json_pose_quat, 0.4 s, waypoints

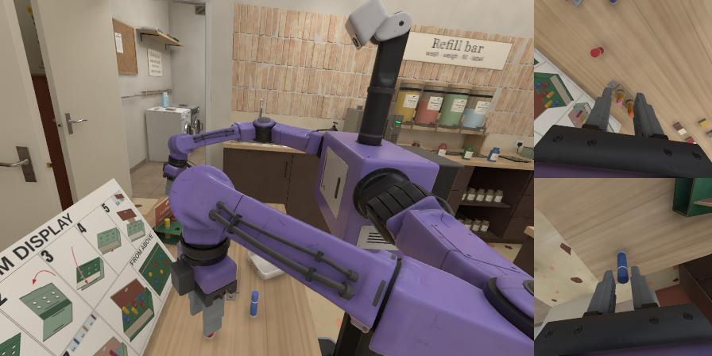R 684 -288 69, 24 -4 -97, 18 98 0, 26. L 411 351 157, 0 0 -100, -64 77 0, 35. Base. Camera 349 645 512, -5 -93 -36, -100 2 9
{"right": {"position": [0.684, -0.288, 0.069], "rotation": [0.121, 0.090, 0.988, -0.010], "gripper": 0.026}, "left": {"position": [0.411, 0.351, 0.157], "rotation": [0.001, -0.341, 0.940, 0.000], "gripper": 0.035}, "base": [0.000, 0.000, 0.000]}

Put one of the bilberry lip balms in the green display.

{"right": {"position": [0.684, -0.287, 0.062], "rotation": [0.122, 0.090, 0.988, -0.009]}, "left": {"position": [0.410, 0.350, 0.157]}, "base": [0.000, 0.000, 0.001]}
